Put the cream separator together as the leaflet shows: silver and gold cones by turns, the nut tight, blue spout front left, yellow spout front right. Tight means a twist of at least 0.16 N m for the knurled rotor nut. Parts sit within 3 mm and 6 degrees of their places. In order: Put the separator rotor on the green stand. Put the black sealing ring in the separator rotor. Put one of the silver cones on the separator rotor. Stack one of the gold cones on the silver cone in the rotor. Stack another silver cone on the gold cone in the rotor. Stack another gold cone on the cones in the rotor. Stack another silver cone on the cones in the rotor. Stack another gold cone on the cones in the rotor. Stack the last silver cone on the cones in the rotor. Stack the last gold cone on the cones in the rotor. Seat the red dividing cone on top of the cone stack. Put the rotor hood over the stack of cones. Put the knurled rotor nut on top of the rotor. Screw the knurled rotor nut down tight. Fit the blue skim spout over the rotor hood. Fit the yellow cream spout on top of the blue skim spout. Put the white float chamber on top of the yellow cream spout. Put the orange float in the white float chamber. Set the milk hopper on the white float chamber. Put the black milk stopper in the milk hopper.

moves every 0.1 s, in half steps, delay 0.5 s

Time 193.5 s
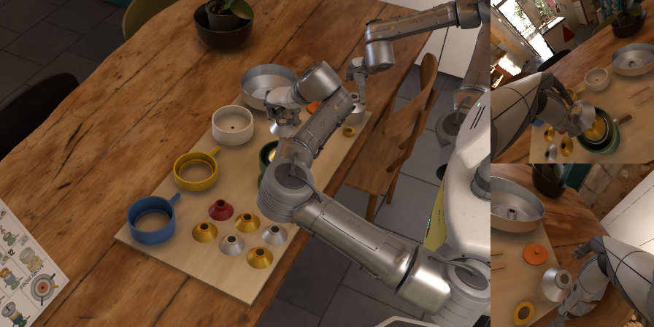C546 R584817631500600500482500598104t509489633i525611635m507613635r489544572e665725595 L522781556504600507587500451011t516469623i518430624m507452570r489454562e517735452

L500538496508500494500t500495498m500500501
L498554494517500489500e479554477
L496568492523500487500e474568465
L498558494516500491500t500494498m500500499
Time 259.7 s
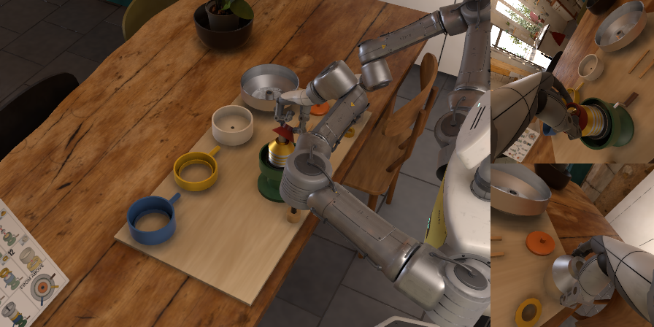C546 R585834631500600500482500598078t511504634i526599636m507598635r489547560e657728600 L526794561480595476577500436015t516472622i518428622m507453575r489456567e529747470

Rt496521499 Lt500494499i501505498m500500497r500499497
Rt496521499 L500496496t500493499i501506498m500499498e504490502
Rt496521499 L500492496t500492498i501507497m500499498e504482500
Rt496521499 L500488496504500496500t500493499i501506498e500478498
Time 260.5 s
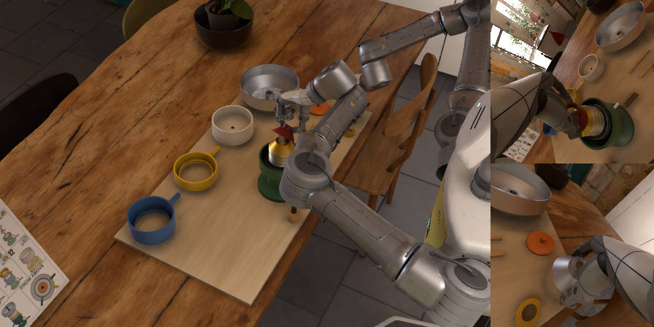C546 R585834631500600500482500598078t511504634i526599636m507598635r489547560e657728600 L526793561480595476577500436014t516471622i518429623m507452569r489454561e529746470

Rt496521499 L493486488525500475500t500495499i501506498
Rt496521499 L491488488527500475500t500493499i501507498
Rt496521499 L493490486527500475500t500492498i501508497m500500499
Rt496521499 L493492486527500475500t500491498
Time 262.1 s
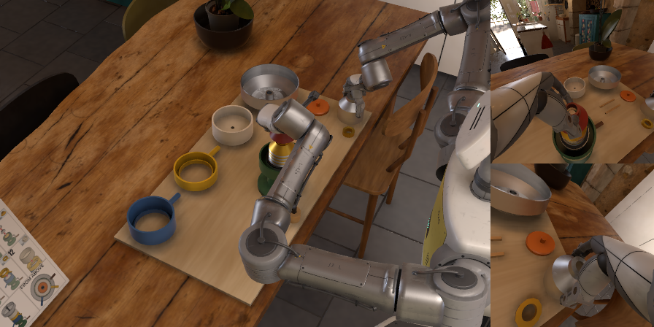C546 R585834631500600500482500598078t511504634i526599636m507598635r489547560e657728600 L523788556534586538577498436014t516471622i518429623m507452568r489454561e507766436

Rt496521499 Lt499495500
Rt496521499 Lt499495499
Rt496521499 L502504498498500502500t499495499
Rt496521499 L502508498t499495499
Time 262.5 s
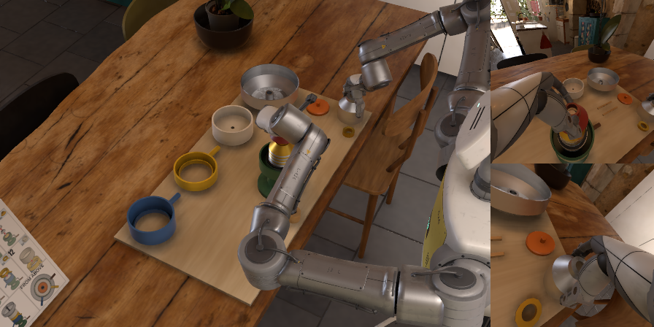C546 R585834631500600500482500598078t511504634i526599636m507598635r489547560e657728600 L523788556536584540577498436015t516471622i518429623m507452568r489454561e507770434

Rt496521499 L502510498498500502500t499495499
Rt496521499 L502510496t499495499
Rt496521499 L502510496t499495499
Rt496521499 L500514498t499495499
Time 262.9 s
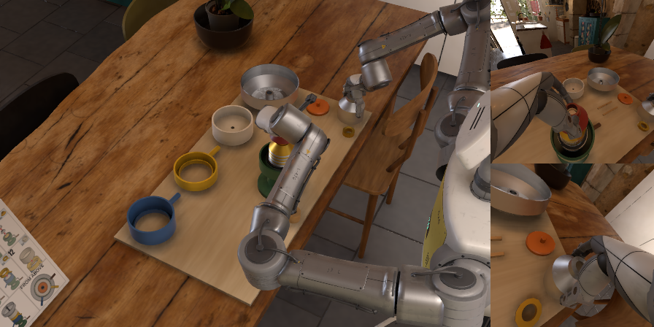C546 R585834631500600500482500598078t511504634i526599636m507598635r489547560e657728600 L522788556536584540577498436015t516471622i518429624m507452568r489454561e507770434

Rt496521499 L500522498t499495499
Rt496521499 L502530496t499495499
Rt496521499 L502526496t499495499
Rt496521499 L502518498t499497499i501504499
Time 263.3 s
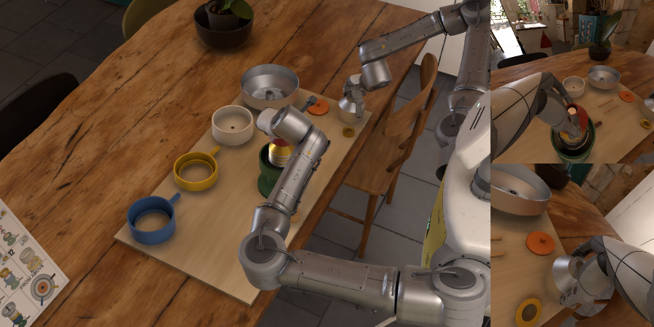C546 R585834631500600500482500598078t511504634i526599636m507598635r489547560e657728600 L523791556535585539577498436015t516471622i518429624m507452568r489454561e507770434

Rt496521499 L502510498t500499500i500501500
Rt496521499 L502504498t500501500i500499500
Rt496521499
Rt496521499 Lt500501500i500498500
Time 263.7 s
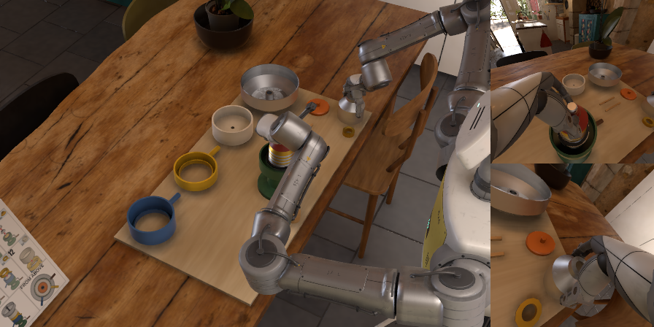C546 R585834631500600500482500598078t511504634i526599636m507598635r489547560e657728600 L523796556535585539577498436015t516471622i518429624m507452568r489454561e507774434

Rt496521499 Lt500501500
Rt496521499 Lt499504500i499496500
Rt496521499 Lt499507500i499492500m500501504r500501503
Rt496521499i499492500 Lt499507500i499493500m500500506r500501506
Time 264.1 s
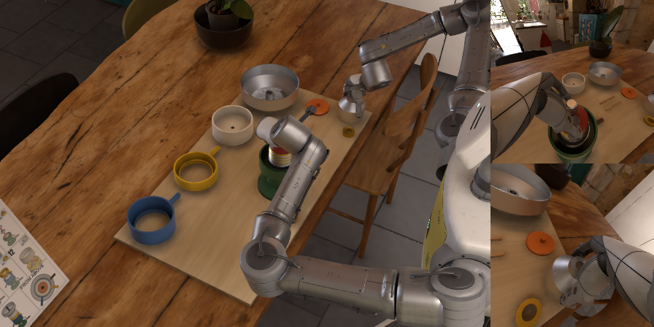C546 R585834631500600500482500598078t511504634i526599636m507598635r489547560e657728600 L523798556535585539577498436017t516472622i518428623m507452568r489454561e508776434

Rt496521499 Lt499504500i499497500m500500506r500501506
R500496498t496521499 Li500499500m500500506r500501506
R500486498t496521499 Lm500501505r500502505
R502470498t496521499 L500496494m500501504
R502442496t496521499 L493486482
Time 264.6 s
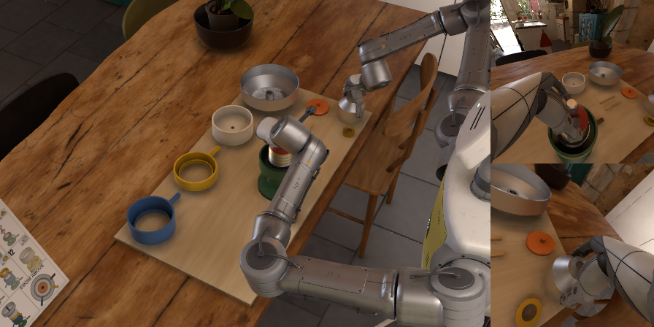C546 R585834631500600500482500598078t511504634i526599636m507598635r489547560e657728600 L523798556535585539577498436024t515477622i517422623m507452571r489454562e508776434

R500416496t496521499 L484478463
R500398496t496521499 L469480437e479490441
R500392496t496521499 L460488412498500502500e475490423
R500390496t496521499 L463494398490496510500e477478425
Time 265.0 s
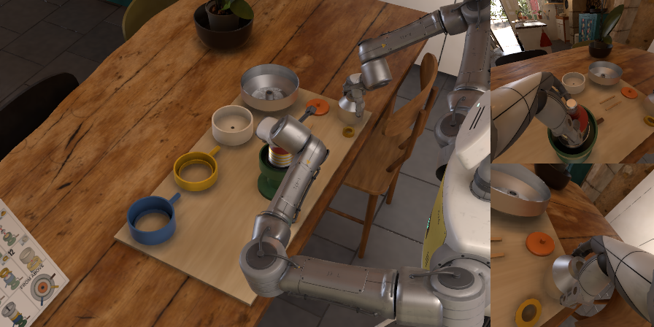C546 R585833632500600500483500598078t511504634i526599636m507598635r489547560e657728600 L523798557535585539577498436027t515480622i517420623m507453578r489456570e508776434

R500390496t496521499 L473500395479492515500e481464433
R496390494t496521499 L483504395473490519500e485454443
R491392488t496521499 L487506393471490521500
R477400471t496521499 L487504393469490521500
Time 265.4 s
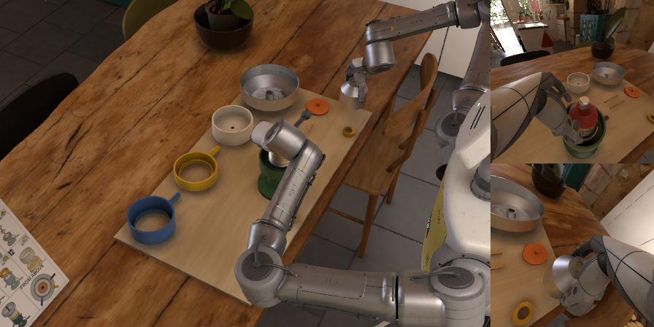C546 R585815631500600500483500598078t511504634i526599636m507598635r489547560e665724595 L518795547535585539577498436027t515480622i517420623m507453580r489457571e505775427

R464410454t496521499 L485506391469490521500
R449432438t496521499e457514532 L485506393471490521500
R437454427t496521499 L487506399471492519500
R430474421t496521499 L490506421475494515500
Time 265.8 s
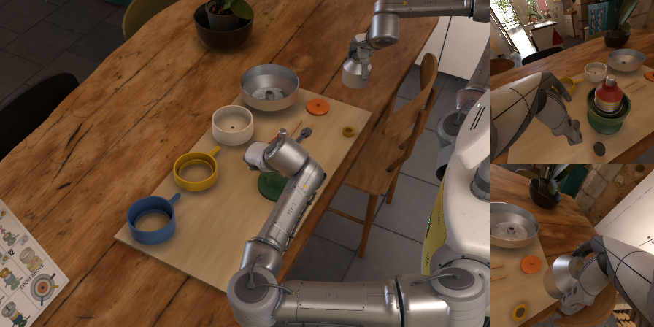C546 R584792630500600500483500598078t511504634i526599636m507598635r489547560e672721590 L512796524522593528581498441027t515480622i517420623m507453580r489457571e501769410

R428490417t496521499 L494504446483496511500
R428496415t496521499 L497500472
R428498415t496521499 L500498490496498502500
R428500415t496521499
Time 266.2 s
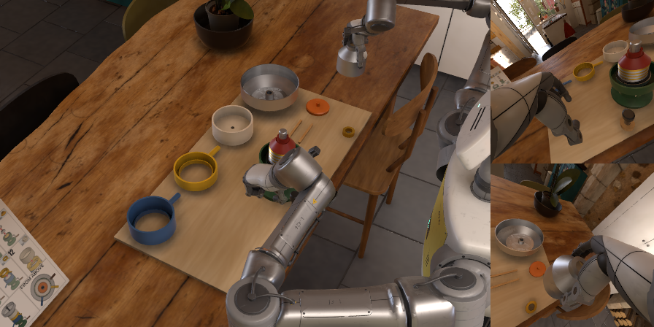C546 R576775620500600500482500598078t511504634i526599636m507598635r489547560e670722592 L509798501507599510585500448027t515480622i517420623m507453580r489457571e500761399

R430500415t496521499
R430498415t496521499e371516516
R430496413t496521499e370508504
R430498413t496521499e372496490
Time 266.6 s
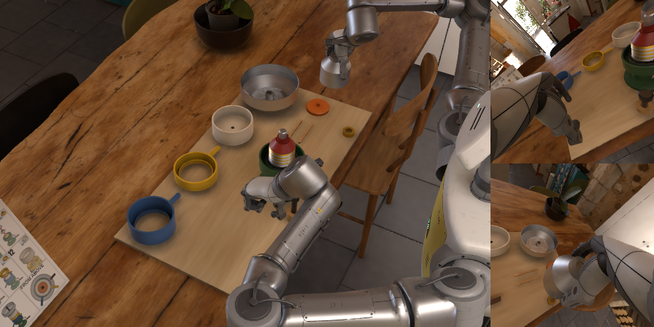C546 R561773603500600501483500598078t511504634i526599636m507598635r489547560e652725600 L507799492500600501587500450027t515480622i517420623m507453580r489457571e500757393

R432498415t496521499e383480479
R432496417t496521499e389464465
R434500417t496521499e396456455 Le500494500
R437514421t496521499e406458452
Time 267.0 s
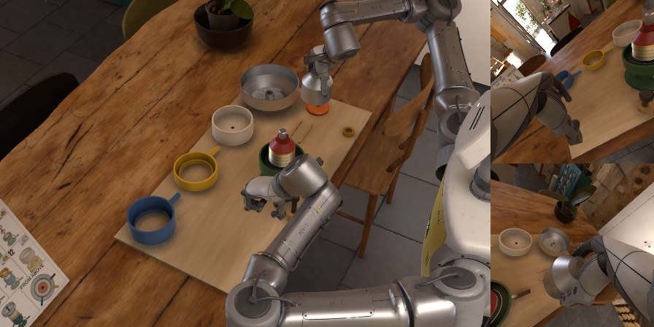C546 R546774585500600500483500598078t511504634i526599636m507598635r489547560e626729606 L507799492500600500587500450027t515480622i517420623m507453580r489457571e500757394

R447530434t496521499e422462452
R472544463t496521499e453478470
R493544488t496521499e481492487
R504528498t496521499e494500498
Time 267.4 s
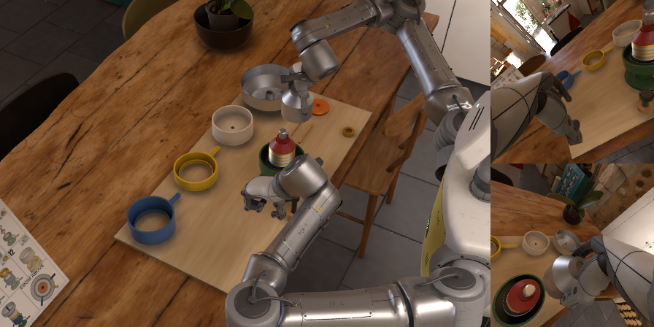C546 R531774567501600500483500598078t511504634i526599636m507598635r489547560e601725601 L507799492500600500587500450027t515480622i517420623m507453580r489457571e500757394

R504508500t496521499
Rt496521499
R502498498t496521499
Rt496521499
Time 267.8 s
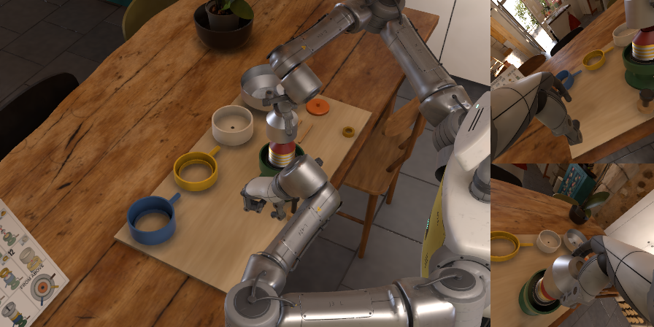C546 R522782555501600501483499599078t511504634i526599636m507598635r489547560e585718591 L507799491500600500587500450027t515480622i517420623m507453580r489457571e500756394

Rt496521499
Rt496521499
Rt496521499
Rt496521499 L502498498
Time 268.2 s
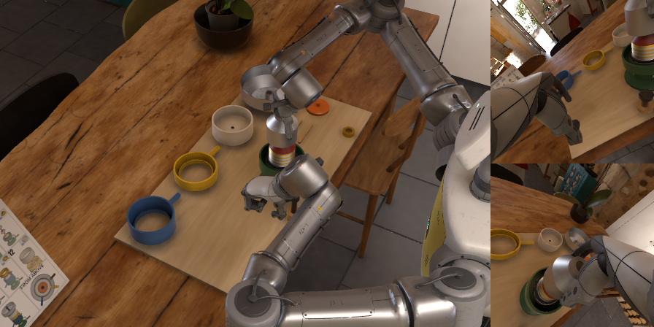C546 R522784556500600500482500598078t511504634i526599636m507598635r489547560e585717591 L507799492500600500587500450027t515480622i517420623m507453580r489457571e500756394

Rt496521499 L504500498
Rt496521499
Rt496521499 L502498498
Rt496521499
Rt496521499
Rt496521499 Lt500500501i500498502m499500501
Rt496521499 Lt498506507i501490508m499498514
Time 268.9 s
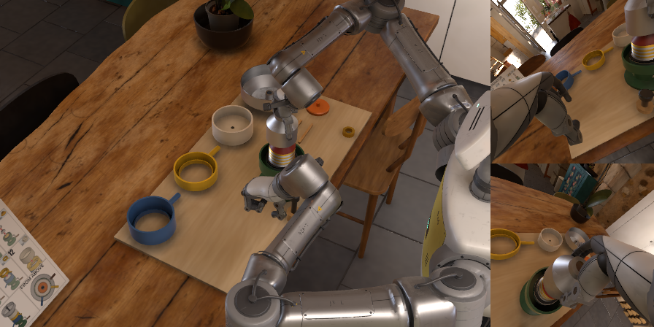C546 R522784556500600500482500598078t511504634i526599636m507598635r489547560e585717591 L508799492500600500587500450027t515480622i517420623m507453580r489457571e500756394

Rt496521499 Lt496517512i503479512m498488536
Rt496521499i499491501 Lt495524510i505474508m499456550
Rt496521499 Lt496523503i506481502m501444537
Rt496521499 Li506492500m502450516
Rt496521499 Li504497500m502473503
Rt496521499 Lm500489500
Rt496521499 Lt500499500i500501500m500499499
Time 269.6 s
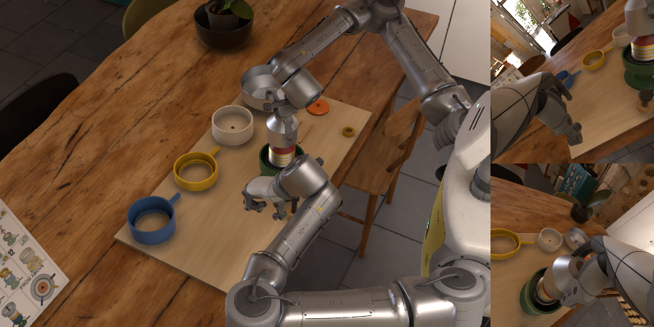C546 R522784556500600500482500598078t511504634i526599636m507598635r489547560e585717591 L507799492500600500587500450042t513487630i518407633m506451598r489457571e500756394

R502512496t496521499 Lt501494501i500503501m500505500
R506538496t496521499 Lt501491501i500506500m500509500
R506554496t496521499 Lt502489500i500507499m500510500
R504558496t496521499 Lt502489500i500507499m500511500
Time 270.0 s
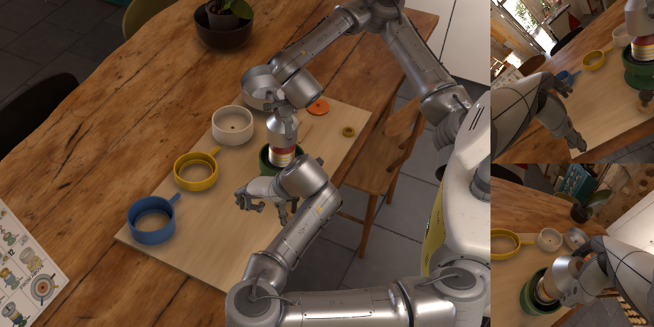C546 R522784556500600500482500598078t511504634i526599636m507598635r489547560e585717591 L507799492500600500587500450104t509509633i525388635m507390636r489457571e500756394

R502546496t496521499 Lt502490500i500507499m500511500
R502530496t496521499 Lt502490500i500509500m500511500
R502518498t496521499 Lt502490500i500510500m500511500
R502516498t496521499 Lt502490500i500511500m500510500
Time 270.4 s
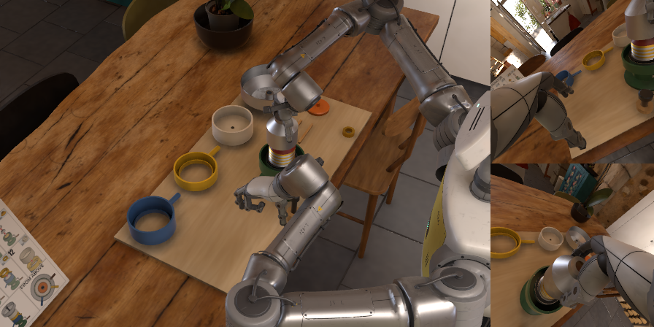C546 R523788556500600500482500598078t511504634i526599636m507598635r489547560e584719591 L508799492500600500587500450095t510504634i525393637m507393635r489457571e500756394

R502516498t496521499 Lt500497500i500511500m500505500
R502518498t496520499i499492500m501490499 Lt500498500i500505500m500504500
R502514498t498510500i499496500m500495500 Lt500501500i501500500m500501500
R502506496t500499500i500501500m499500500 Lt500495500i500501500m500504500
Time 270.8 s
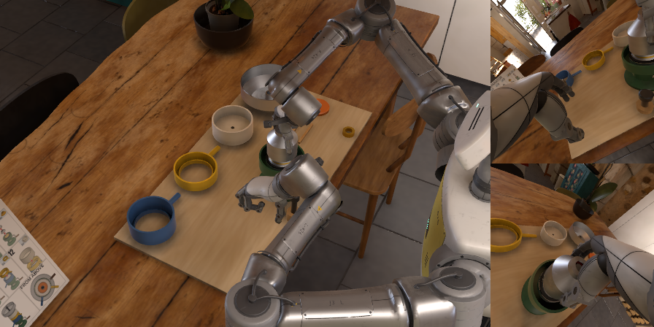C546 R523799555500600500483500598078t511504634i526599636m507598635r489547560e581724592 L507799492500600500587500450069t512490634i525404635m507407635r489457571e500756394

Rm500501500 Lt500499500i500502500m500501500
Lt500498500i500501500m500501500
Rt500499500i500501500m500501500 Li500501500m500499500
Rm500501500
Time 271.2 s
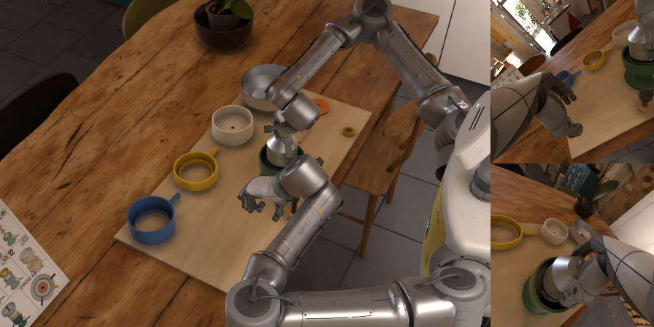C546 R523803556500600500482500598078t511504634i526599636m508598635r489547560e580726592 L507799492500600500587500450050t513483634i525417635m507416635r489457571e500756394

Rt499494500i500505500m500505500r500499501
Rt499491500i499507500m500508500r500498505
Rr500499506
Ri500504500m499503500r500499506
Rt500499500m499502500r500499506
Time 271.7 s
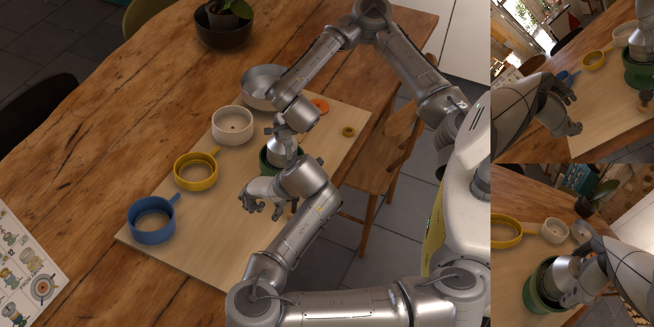C546 R523804555500600500482500598083t511502634i526602636m507601635r489547560e580727592 L507799492500600500587500450046t513480634i526418635m507418635r489457571e500756394

Rt500498500i500502500r500499505
R502492498m500502500
R502474498i500499500
R502450500
R506422502e524462497
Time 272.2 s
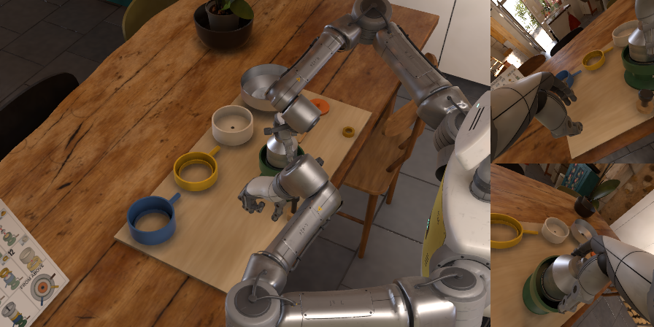C546 R523804555500600500482500598100t509493633i526610636m507609635r489545566e580727592 L507799492500600500587500450046t513480634i525418635m507418635r489457571e500756394

R518412511
R542434536 L502498498
R565466559
R579494574
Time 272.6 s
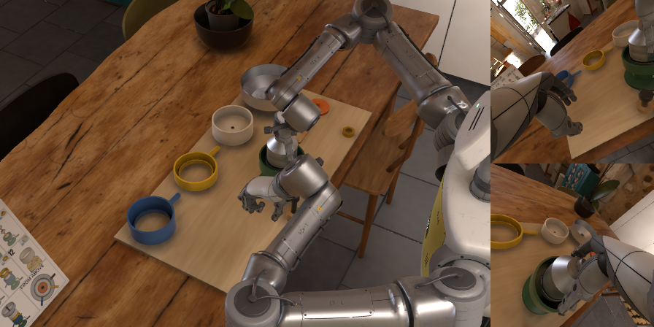C546 R523802555500600500482500598102t509491633i526609636m507611635r489544571e580726592 L507799492500600500587500450046t513480634i525418635m507418635r489457571e500756394

R581514574502498500500t500503500m500498500 L506500506
R581530570502490500500t501506500i500501499m500494500 L519502521
R577538568500482500500t501509500i500497499m500491500 L532506539
R575546565500478498500t502510500i500496498m500490500 L547510560
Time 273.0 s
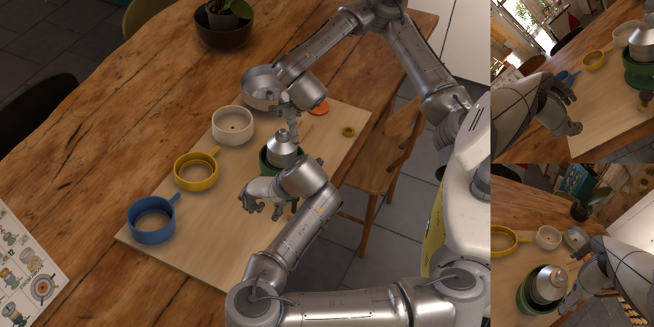C546 R527787559500600500482500598101t509491633i526606637m507611635r489544571e590719594 L507799491500600500587500450046t513480634i525418635m507418635r489457571e500756394

R573550563500478500500t502510500i500496498m500490500 L557512575
R573552563500480500500t502510500i500495499m500489500 L561516579
R573554561500480500500t502510500i500493500m500489500 L559522575e519510601
R569558559500480500500t501505500i500491500m500495500e607514473 L555536569e524516589
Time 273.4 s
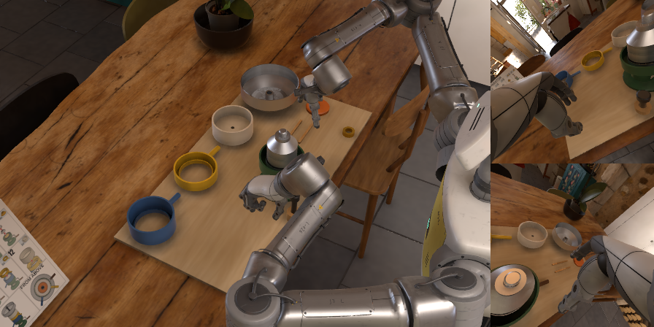C546 R543789575500600501479499598096t509495634i525605637m507608635r489544571e615722603 L509799494501600500587500450046t514480634i525418635m507418635r489457571e500756397

R566564555500480500500t501504500i500490500m500495500e593518472 L547546558
R560574551500480502500t501503500i500495500e571516473 L534548542
R552580544500484502500i500495500 L521538523
R544590538502488500500t500504500i500498500m500498500 L508522508
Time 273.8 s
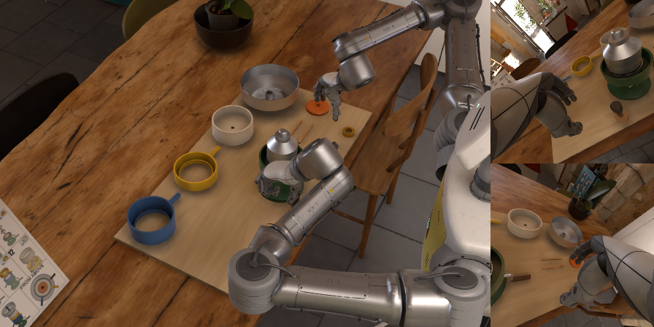C546 R558800590500600500464500593073t512507634i525599635m507595635r489544571e643728603 L520802509500600500587499450046t514480634i525418635m507418635r489457571e501758417

R535588530502490502500t500499500i500499500m500499500 L502508500
R523574519500494502500t500499500 L500500498
R516552511500496500500t500499500i500499500
R508526504
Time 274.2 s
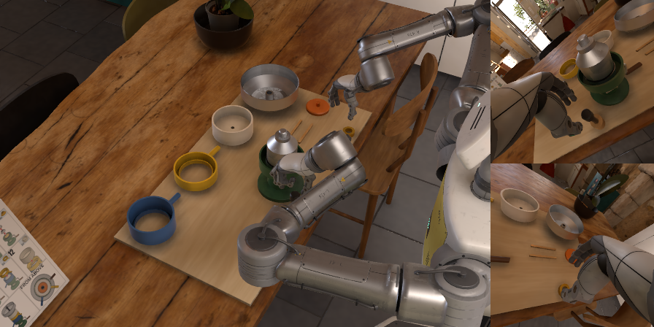C546 R572815603501600500450501586057t513514634i525588635m507587635r489544571e664731598 L529811523500600499587499450046t514480634i525418635m507418635r489457571e505762433

R502508500
hold
hold
R500510496 L500516496
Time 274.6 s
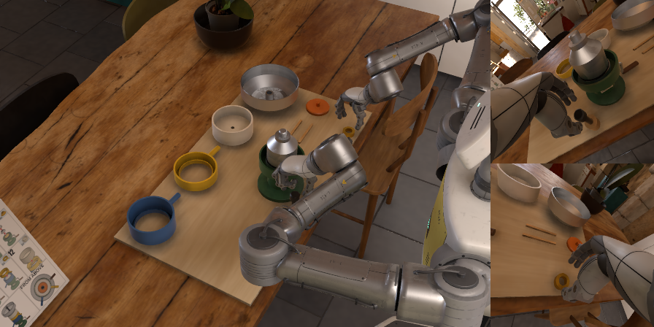C546 R579833610500600500443500582054t513515634i525586635m507585635r489544571e664731598 L530814524500600500587500450046t514480634i525418635m507418635r489457571e506765434

R500522496500502502500 L498532496
R498526496 L498536496
R500522496500500500500t500502500i500498500m500498500 L500528496t500499500i500502500m500502500
R502512496t501505500i500495500m500495500 L502516496t501495500i500505500m500505500
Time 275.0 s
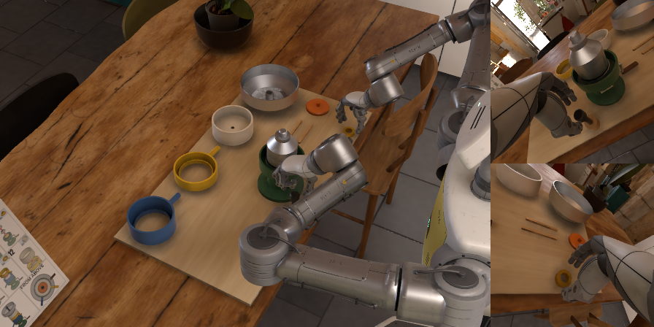C546 R580837611501600500442500582054t513515634i525585635m507585635r489544571e662731599 L530814524500600500587500450046t514480634i525418635m507418635r489457571e506765434

R502504498i500495500m500495500 L502506498i500505500m500505500
Rt501504500i500495500m500495500 Lt501496500i500505500m500505500
R500500498t501504500i500495500m500495500 Lt501497500i500505500m500505500
Ri500495500m500495500 Lt501497500i500505500m500505500
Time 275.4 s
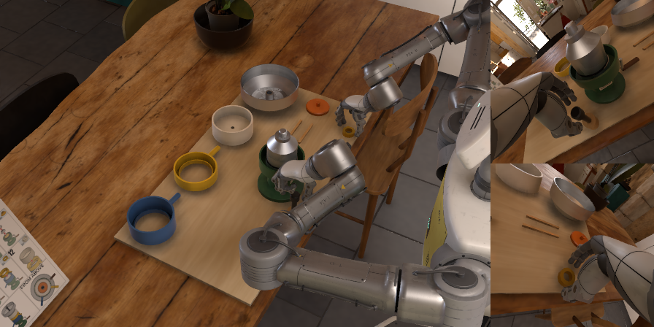C546 R580841611500600500443500582054t513515634i525585635m507585635r489544571e658731600 L530820524500600500587500450046t514480634i525418635m507418635r489457571e506768433

Rt500503500i500495500m500495500 Lt501497500i500505500m500505500
Rt500503501i500494500m500495500 Lt501496500i500505500m500505500
Rt501503501i500494500m500495500 Li500505500m500505500
Rt500499500i500494500m500500499 Lt501496500i500505500m500505500
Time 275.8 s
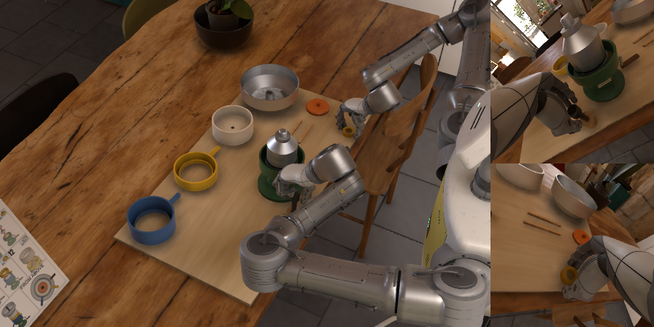C546 R580843610500600500443500582044t514520634i525580636m507580635r489544571e656731601 L530822524500600500587500450036t514476634i525424635m507424635r489457571e507770433

Rt500505499i500497499m500497499 Lt500501500i500501500m500505500
Rt501514497i499494498m500494498r500500498 Lt500495499i500503499m500502499
Rt502523495i499491497m500490497r500500497 Lt501486497i499506498m500504497r500499498
R502498496t502523494i499490497m500490496r500500497 Lt502483496i499507498m500505497r500500497
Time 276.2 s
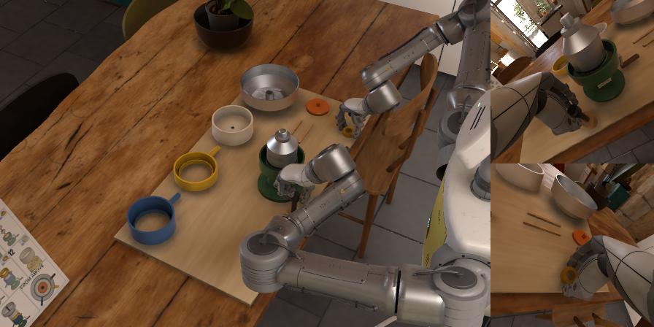C546 R580843611500600500443500582036t514523634i525575636m507574636r489544571e656731601 L530822524500600500587500450026t515472634i525430636m507430635r489457571e507770433

R502488498t502523494i499489497m499489496r500500497 L502484498t501485496r500500497
R502472498500498500500t502522494r500500497 L502470498t501484496i499509498m500508498r500500497
R502444498500494500500t502522494r500500497e549498478 L502464496t501484496i498509497m500508497r500500497
R502416496500490500500t502522494r500501497 L500462496t501484496r500500497
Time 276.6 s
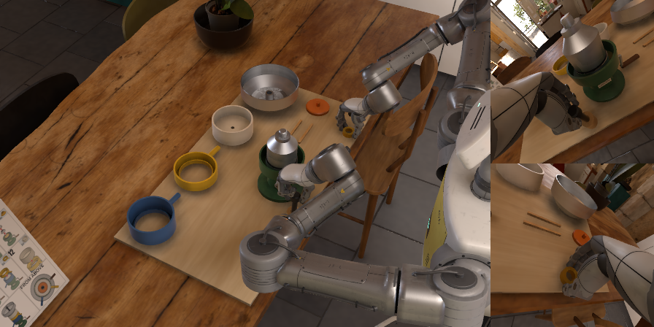C546 R580843610500600500443500582033t514523634i526573636m507573635r489544571e656731601 L530822524500600500587500450023t515473634i526433636m507434636r489457571e507770433

R500396496500488502500t502522494i498488497r500501497 L498452494t501483496i498509497r500499497e496468498
R500388498500488500500t502522494r500501497 L493444488500502502500t501483495r500499497e494458494
R500386498500486500500t502522494r500501497 L476438465500506502500t501483495r500499497
R496386496500484500500t502522494r500501498 L459436440498510500500t501483495
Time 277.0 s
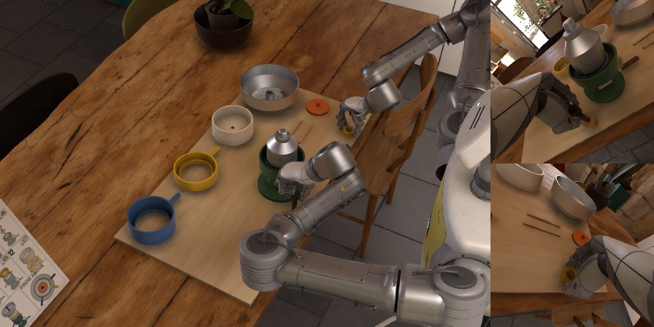C546 R580841611500600500442500582032t514525634i526573635m506573635r489544566e659731600 L530819524500600500587500450021t515470634i526433636m507433635r489456567e506769433

R489388487500484500500t502522494r500501499e531502479 L447434424500514498500t502482495m499508497r500499498
R477392477500482502500t502522494e514508493 L446436419500514500500t502480494i498510497m499509496
R462404462498478502500t502522494e492504508 L445438421500512500500t502478493i498511496m499510496r500498499
R446422450498472500500t502522494e471498523 L445438423498512500500t502478493
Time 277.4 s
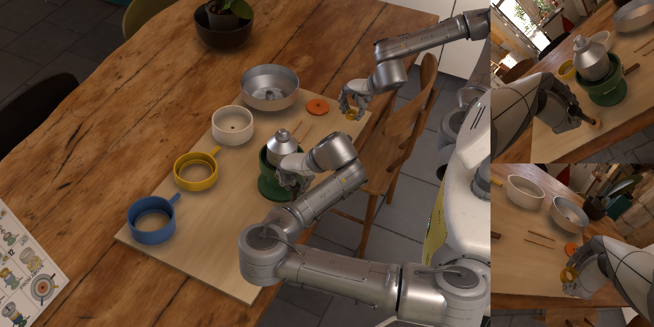C546 R580821610500600500436500577031t514525634i526573635m506573635r489545562e674730592 L529810523500600500587500450020t515470634i526433636m507434635r489456563e505762432

R433444437500468500500t501522494e448500536 L443438423498514500500t502479493i498512496
R423464428500466500500t501522494 L443438423500514500500t502479493
R419482424500468500500t501522494 L447440424500512498500t502479494
R419492422500470500500t501522494 L451442426500512498500t502479494
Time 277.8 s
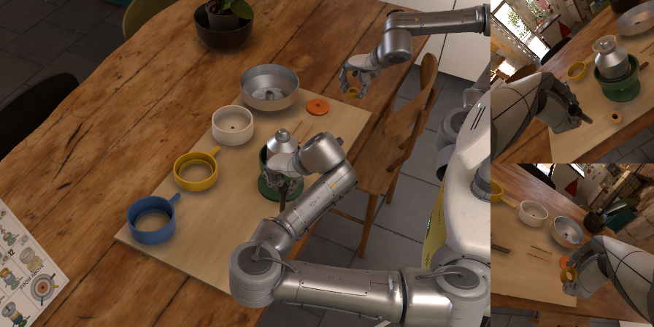C546 R577797608500600501427499569031t514525634i526573635m506573635r489546560e682730587 L519796508500600500582500442020t515470634i526433636m507434635r489454561e501754413

R419496422500470500500t501522495 L462456444500508500500t502479494
R419498424498470502500t501522495 L476470463500506500500t502479493
R419498426498472502500t501522494 L489484481t502479493
R419498424500472502500t501522494 L496492492t502479494
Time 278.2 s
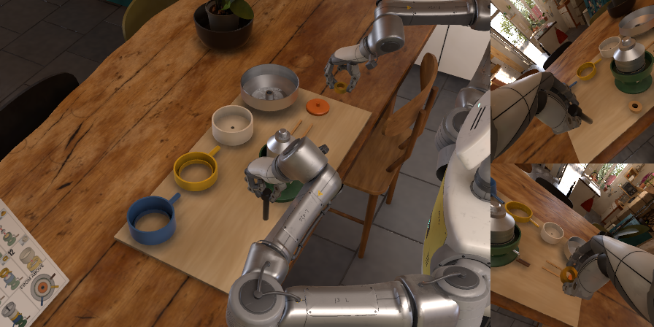C546 R564785595500600500414500551031t514525634i526573635m506573635r489546560e672730593 L507784492499600500576500435020t515469634i526433635m506434635r489453560e501747390

R419498422500472502500t501522494m501490497 Lt501479494
R421498422500472502500t501522494 Lt501479494
R431498435500474502500t501522494e406496504 Lt501479493
R448500448500480502500t501522494e426496499 Lt501479493
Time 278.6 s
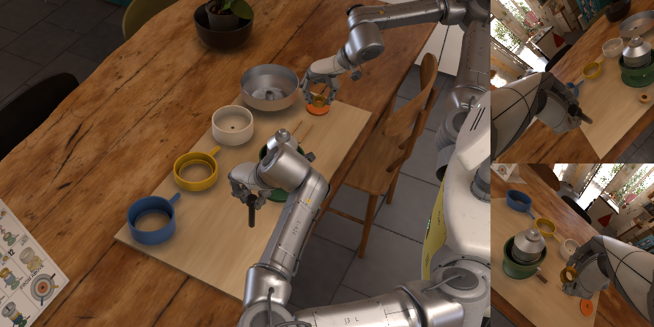C546 R546784579501600500405500530032t514525634i526573635m506573635r489546560e652727601 L499774480500600500571500429020t515470634i526433635m506434635r489453560e505743375

R471498471500488502500t501522494m499489496e456498498 Lt501479493
R492498490t501522494 Lt501479494
R502498498t501522494 Lt501479494
R502498498t501522494 Lt501479494
